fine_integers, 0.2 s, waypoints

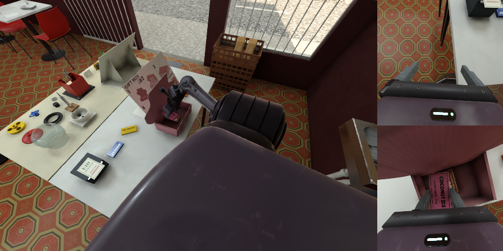R 454 -469 129, 32 -4 -95, -9 -100 1, 49. L 316 197 110, 57 -4 -82, -1 -100 3, 110. Base. Head -60 56. Camera 88 -62 793, 28 -48 -83, -87 -50 0
45384,-46905,12858,30720,-1408,5074,4891,31595,19661,10966,29610,-45,9347,11000,0,0,0,-10474,9807

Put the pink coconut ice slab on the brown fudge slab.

46585,-49981,12540,31041,855,5356,3991,31605,19650,10956,29605,-39,9343,11000,0,0,0,-10474,9807
